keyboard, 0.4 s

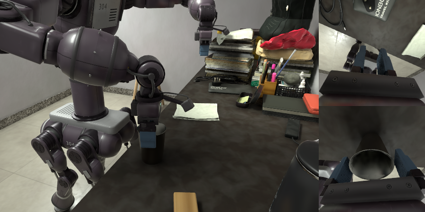R -24 336 572, 1 100 0, -9 0 -100, 94. L 213 235 1155, 0 100 0, -8 0 -100, 28. Camera 1172, 0 41 91, 100 0 0

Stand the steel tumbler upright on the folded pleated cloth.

R> d2 f12
